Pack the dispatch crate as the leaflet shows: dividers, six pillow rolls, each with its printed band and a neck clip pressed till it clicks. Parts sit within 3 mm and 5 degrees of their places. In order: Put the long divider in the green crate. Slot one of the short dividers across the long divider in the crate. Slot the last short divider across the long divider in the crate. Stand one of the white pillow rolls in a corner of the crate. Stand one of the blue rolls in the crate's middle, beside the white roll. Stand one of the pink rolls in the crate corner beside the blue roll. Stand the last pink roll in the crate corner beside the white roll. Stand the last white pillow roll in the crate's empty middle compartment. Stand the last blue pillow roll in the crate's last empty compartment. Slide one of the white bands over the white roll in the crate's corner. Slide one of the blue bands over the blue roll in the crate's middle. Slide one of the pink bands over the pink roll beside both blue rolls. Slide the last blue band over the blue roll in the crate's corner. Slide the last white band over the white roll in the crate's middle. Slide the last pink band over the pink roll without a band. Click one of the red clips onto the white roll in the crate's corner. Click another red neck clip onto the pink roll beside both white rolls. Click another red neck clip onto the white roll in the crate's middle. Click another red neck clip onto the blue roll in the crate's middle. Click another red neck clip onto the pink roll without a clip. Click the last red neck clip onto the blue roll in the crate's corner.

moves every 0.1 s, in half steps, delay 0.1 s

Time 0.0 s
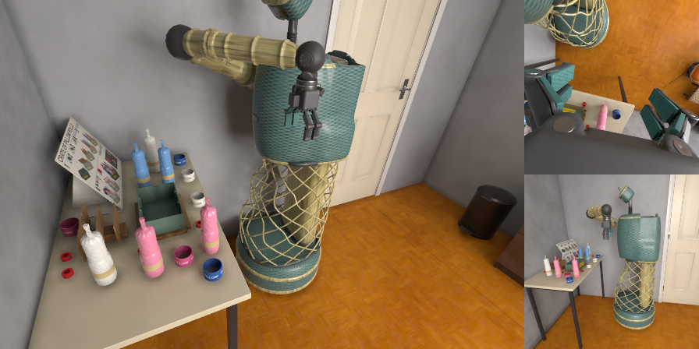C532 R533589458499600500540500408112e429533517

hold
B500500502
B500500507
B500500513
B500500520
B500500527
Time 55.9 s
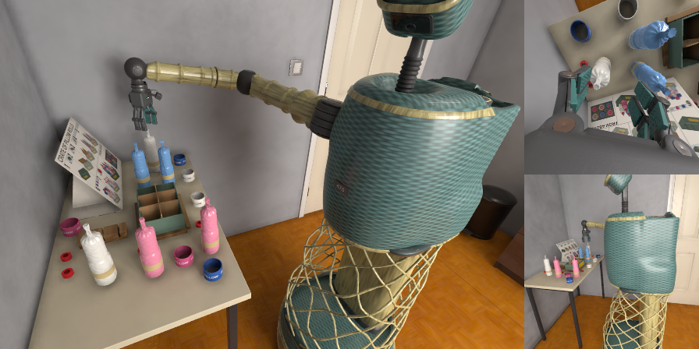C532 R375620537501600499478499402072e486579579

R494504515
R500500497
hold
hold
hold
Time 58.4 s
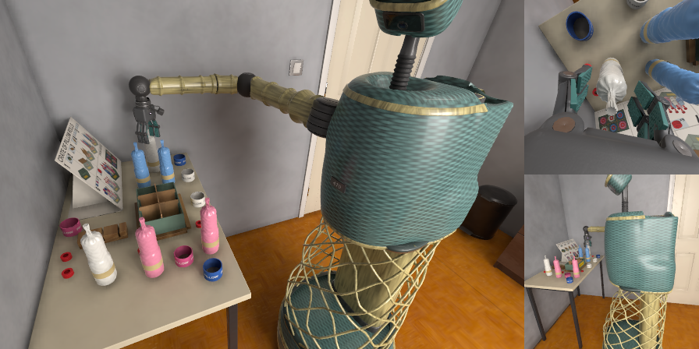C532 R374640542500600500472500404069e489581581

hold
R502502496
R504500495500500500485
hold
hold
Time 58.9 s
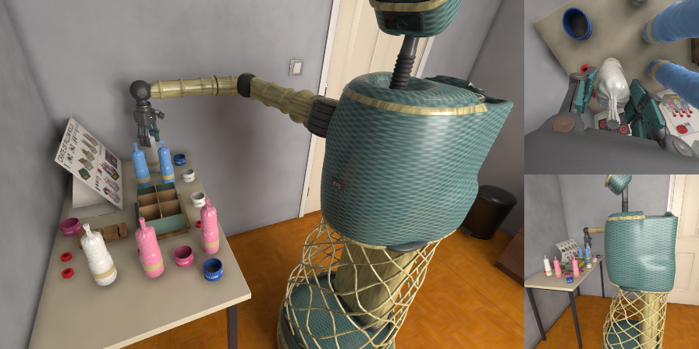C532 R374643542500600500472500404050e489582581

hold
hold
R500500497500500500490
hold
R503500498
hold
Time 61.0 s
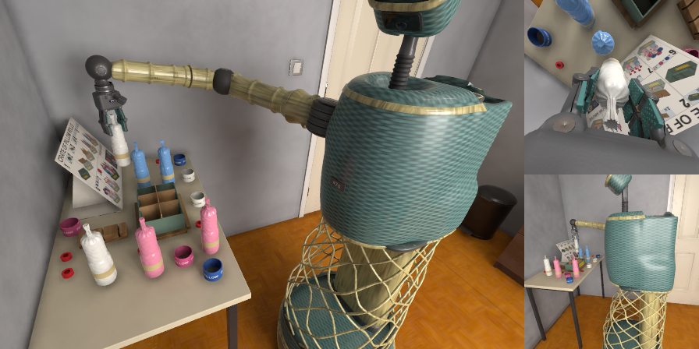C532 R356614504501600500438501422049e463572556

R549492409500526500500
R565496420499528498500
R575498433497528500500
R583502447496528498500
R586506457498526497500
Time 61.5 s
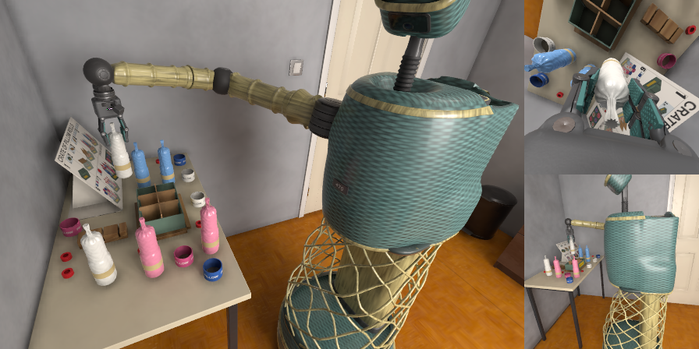C532 R371611479498600501419499441049e461573555

R579514472498526497500
R565522483498522497500
R542524496498514497500
R524518495
R512508493
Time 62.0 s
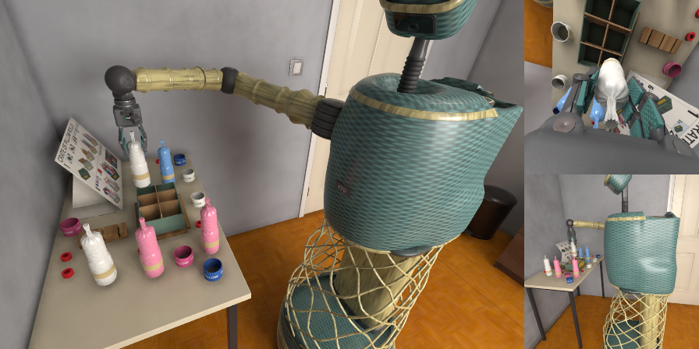C532 R390615470499600500409500459049e466574561

hold
R504498495
hold
hold
hold
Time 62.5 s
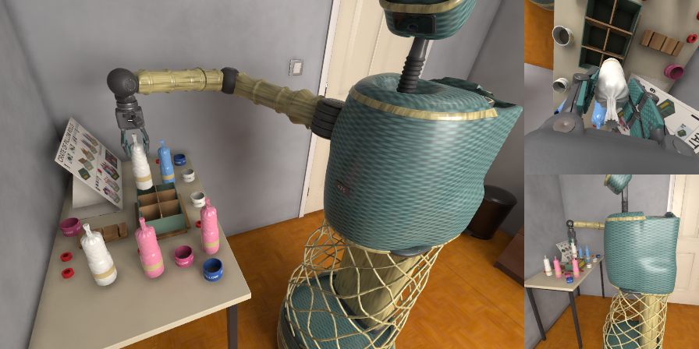C532 R392616469500600500409500460049e467574561

hold
hold
hold
hold
hold
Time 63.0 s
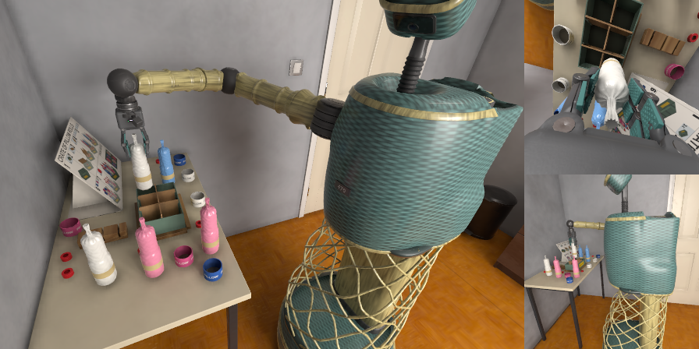C532 R391617470500600500409500460049e467574561

hold
R501498502
R500498503
hold
hold
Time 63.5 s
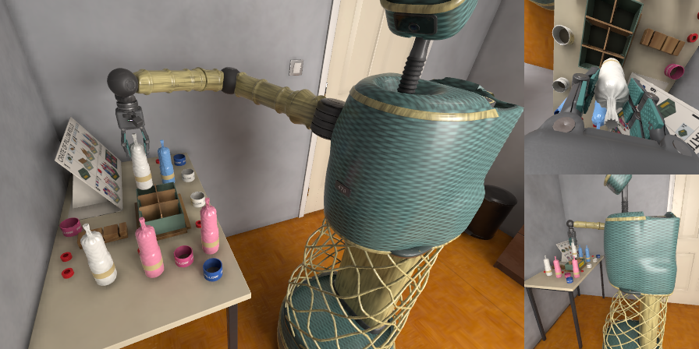C532 R391616470500600500409500460049e467574561

hold
hold
R502516499
R503536500
R503550500e505516506
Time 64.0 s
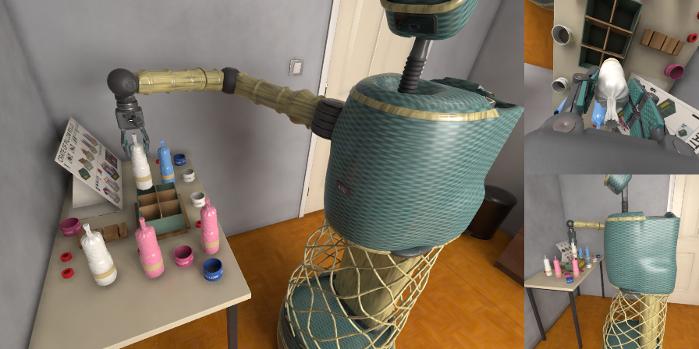C532 R391618469500600500409500460049e467575561

R502556499e504518505
R502562499e502516503
R500564497e501514502
R500556497e500516503
R502544499e500512500
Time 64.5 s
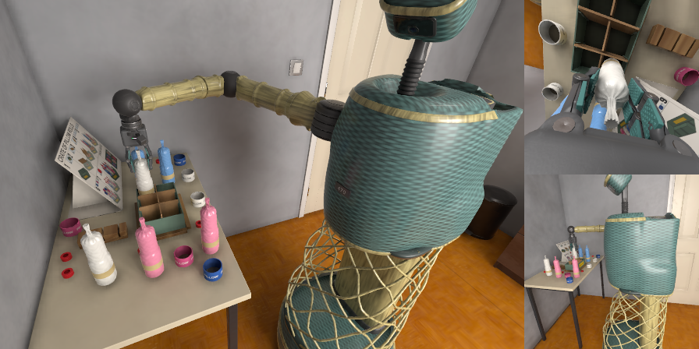C532 R392634470500600500409500460049e467579562

R502530499
R502516499
R502506499
hold
hold
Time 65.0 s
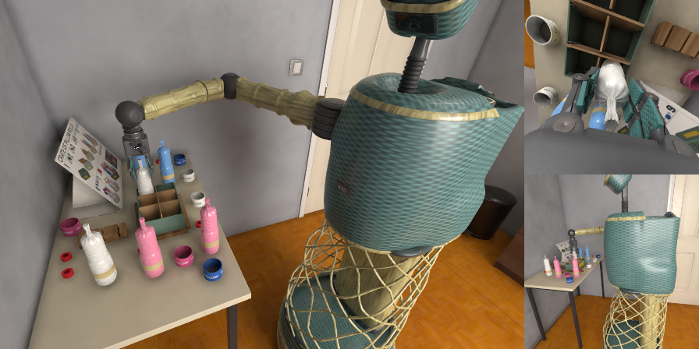C532 R392642469500600500409500459049e467581562

hold
R500502500500500500515
R502502499500500500508
R502500499
hold
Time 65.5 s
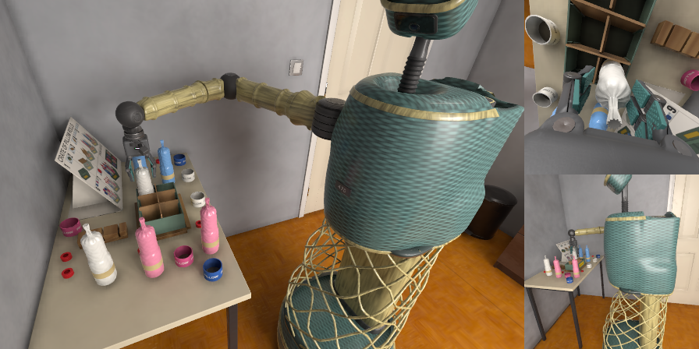C532 R392642470500600500409500459061e468581562

hold
hold
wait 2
R502474499
R500446500
R498422504
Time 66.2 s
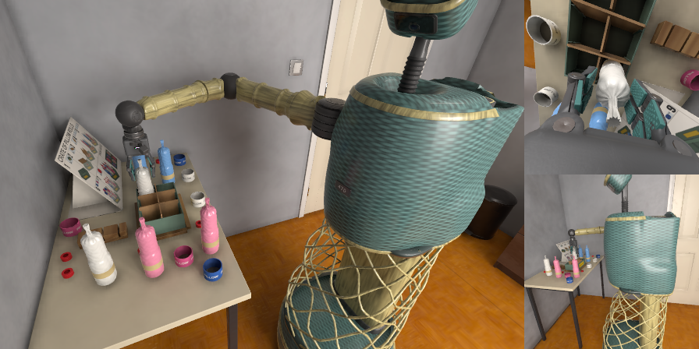C532 R392640470500600500409500459058e468580563

R495412514
R484422538
R470440563502500499515
R462462579
R459482584
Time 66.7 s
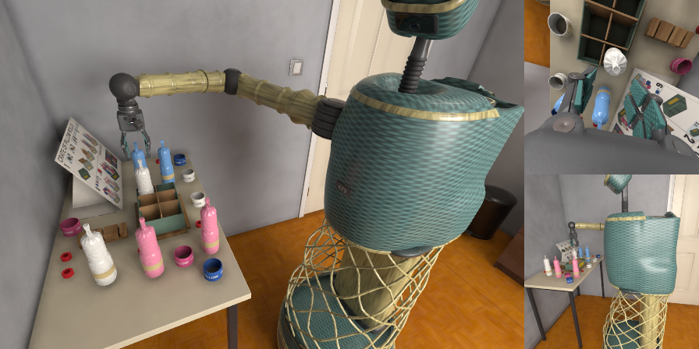C532 R388620478500600500409500460062e470576564

R457494586e518506517
R460500586e514512515
R464506578501500502500
R470512563
R482514539
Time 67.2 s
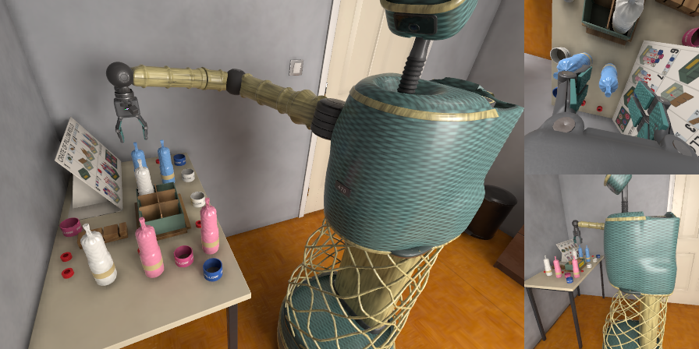C532 R376618501501600499409500459073e474577569

R492512516
R500506503
hold
hold
hold
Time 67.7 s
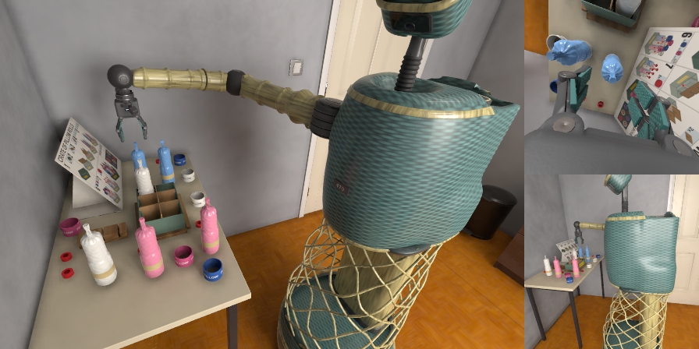C532 R373621508500600500409500460073e474578569

hold
hold
R503500490
R502500493
hold
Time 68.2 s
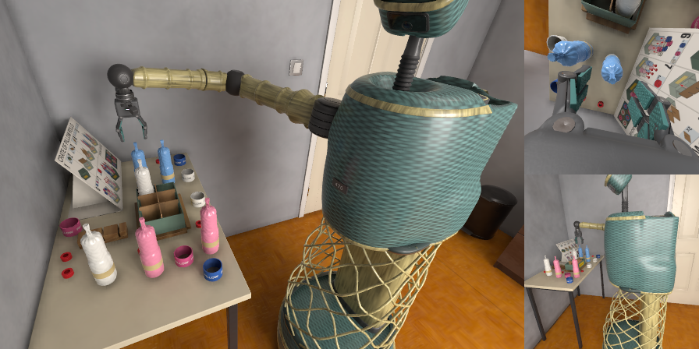C532 R373621507500600500409500460073e474577569

R501500502
R502512499
R502532496
R502554496
R503570498
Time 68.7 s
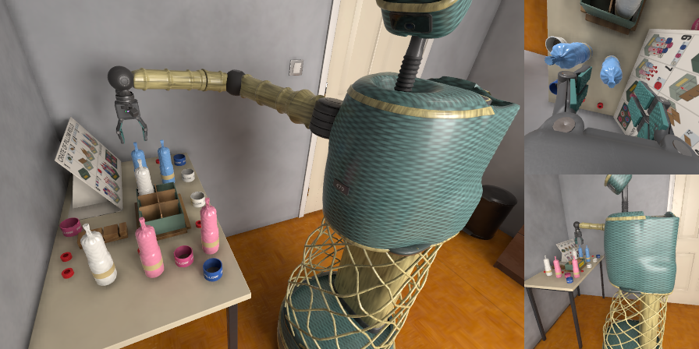C532 R373624506500600500409500459072e474578569

R503574500
R500566503
R498550504498500501486
R500532503
R501516502
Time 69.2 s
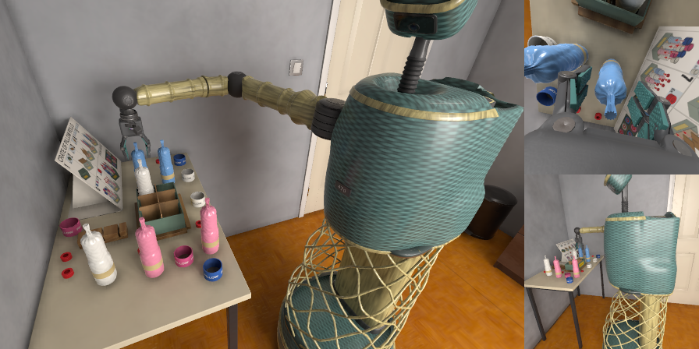C532 R374641505500600500409500459071e475581570

R500506500500500500500
hold
hold
R503496498500500500485
hold
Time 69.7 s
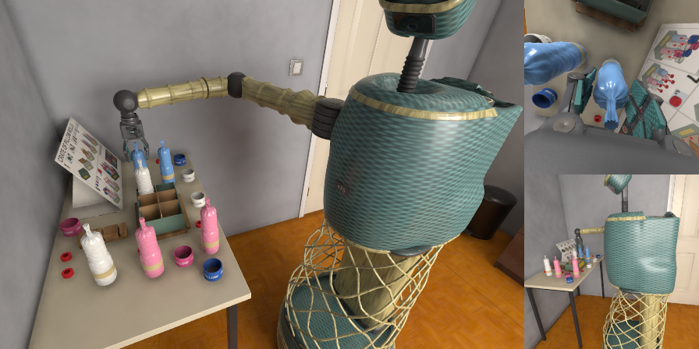C532 R373643506500600500409500459059e475581570

hold
hold
hold
hold
R504496495500500500490
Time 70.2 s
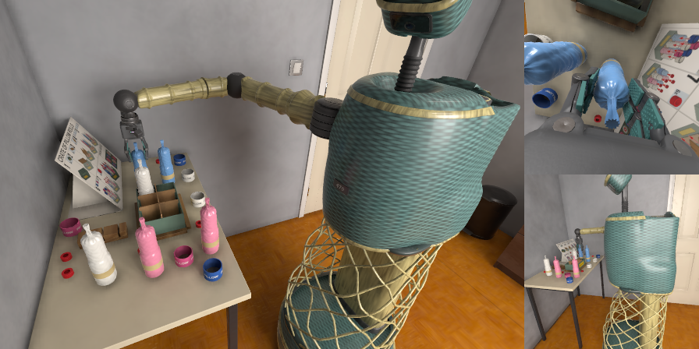C532 R373643506500600500409500459050e475581570

R502492496
R502470496
R500444493
R497420482
R493406468
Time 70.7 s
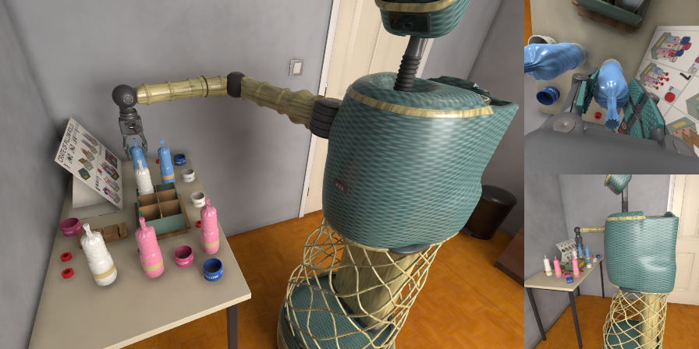C532 R373637506500600499409500459050e475580570

R488404451e470488470
R487410440
R488418429
R490422422
R498432416
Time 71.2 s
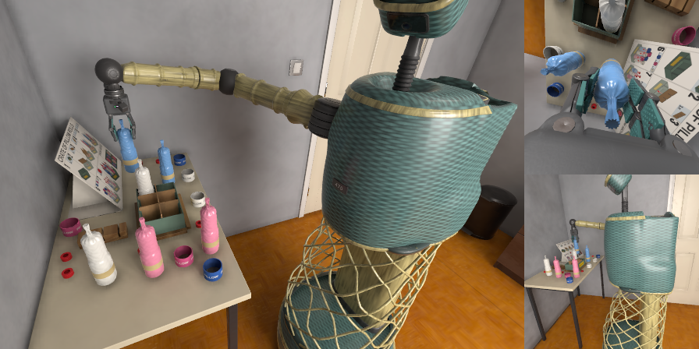C532 R370612493500600499409500460050e466574560

R506438412
R520442414
R535444418
R550448427e489490483
R561454438
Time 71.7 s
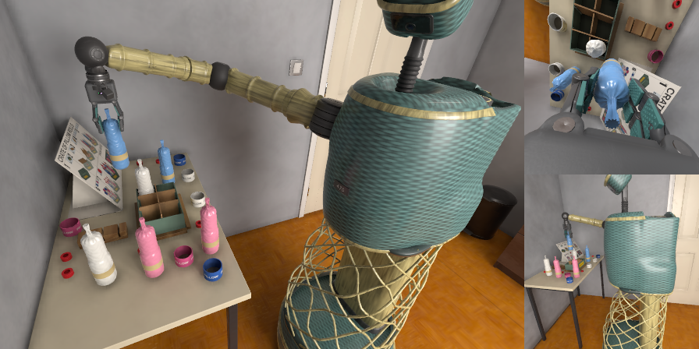C532 R374594468500600500409500460050e458566548

R572468450
R581484461
R578514468
R565548473
R539582482
